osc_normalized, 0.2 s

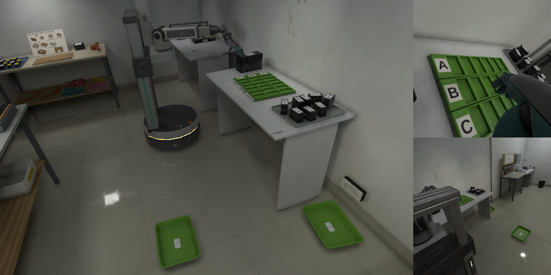R 640 -313 922, -1 0 -100, 63 -78 0, 93, tips 15 -33 108, 21 126 104, 4 127 107, -13 128 104, -31 121 81. Base. Camera 6 -2409 1587, 12 81 -57, 98 -20 -8

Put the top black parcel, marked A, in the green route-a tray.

[0.282, 0.198, 0.006, -0.005, 0.007, -0.239, -1.00, 0.000, 0.000, 0.000, 0.000, 0.000, 0.000, 0.000, 0.000, 0.000, 0.000, 0.000, 0.000, 0.000, 0.000, 0.000, 0.000, 0.000, 0.000]
